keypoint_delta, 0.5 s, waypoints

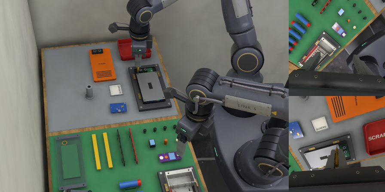R 20 979 1039, 0 100 0, 0 0 100, 7. L 170 913 656, 0 100 0, 65 0 76, 88. Base. Camera 1069, 3 74 67, 100 -4 0

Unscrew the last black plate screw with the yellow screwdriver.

R502504500520499519477499480 L500500500 B500500500
